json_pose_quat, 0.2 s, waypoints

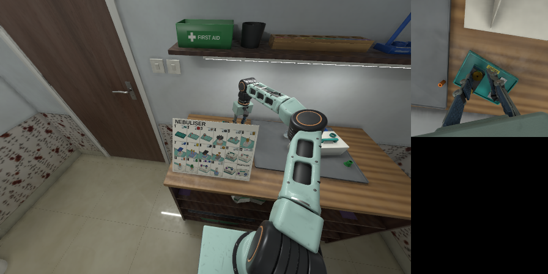R 679 26 99, 0 0 -100, -39 92 0, 39. Base. Camera -1 146 691, 69 9 -72, 13 -99 0
{"arm": {"position": [0.679, 0.026, 0.099], "rotation": [0.001, -0.198, 0.980, 0.000], "gripper": 0.039}, "base": [0.000, 0.000, 0.000]}

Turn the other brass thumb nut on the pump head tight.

{"arm": {"position": [0.679, 0.024, 0.100], "rotation": [0.006, -0.215, 0.977, 0.000]}}
